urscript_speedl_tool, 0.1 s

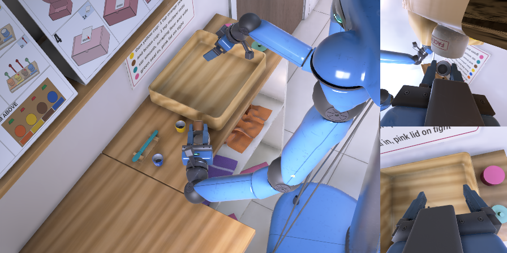R -47 1438 1447, -54 77 34, 53 0 85, 94. L -112 1460 1102, 5 -10 99, -100 0 5, 36. Base. Camera 1554, -8 79 60, 100 10 0

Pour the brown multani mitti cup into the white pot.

speedl(in_tool([0.000, 0.000, 0.000, 0.00, 0.00, 0.00]), a=5) # right
rq_move(0) # right
speedl(in_tool([0.000, 0.000, 0.000, 0.00, 0.00, 0.00]), a=5) # left
rq_move(168) # left
set_base([0.000, 0.000, 0.00])
